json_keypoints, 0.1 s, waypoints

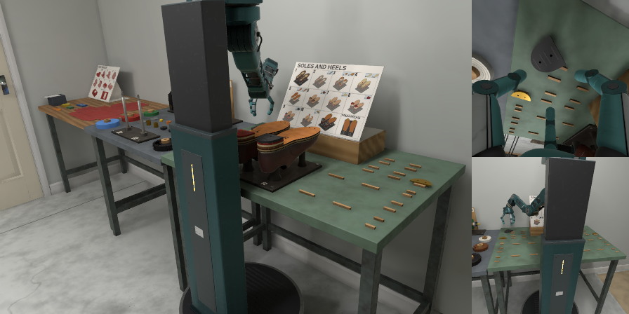R 498 340 102, -13 -2 -99, -13 -99 3, 90, tips 0 -53 153, 46 27 152, -46 27 152. Base. Camera -807 -938 553, 62 70 -35, 73 -68 -6
{"arm": {"points": [513.8, 342.3, 221.5, 505.6, 394.9, 100.7, 491.2, 285.7, 104.3], "thumb": [0.0, -53.3, 152.8], "index": [46.3, 26.7, 152.1], "middle": [-46.3, 26.8, 152.4]}, "base": [0.0, 0.0, 0.000]}

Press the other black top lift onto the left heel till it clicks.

{"arm": {"points": [513.8, 342.4, 192.8, 505.8, 395.5, 72.0, 491.3, 285.6, 75.6], "index": [46.7, 26.8, 152.1], "middle": [-46.0, 26.7, 152.4]}, "base": [-0.1, 0.0, 0.000]}
